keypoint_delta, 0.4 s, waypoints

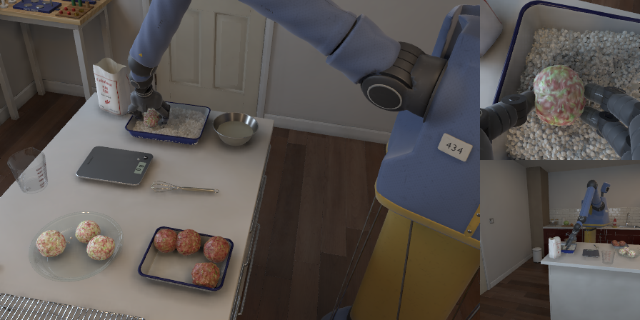R -282 945 1411, 0 90 44, 100 1 0, 51, tips 0 -37 176, 15 37 178, -15 36 178. Base. Camera 1890, 4 62 78, 100 -6 0

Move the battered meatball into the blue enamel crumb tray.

R498487545523522444491522422t500503500i500497500m500498500 B500500500
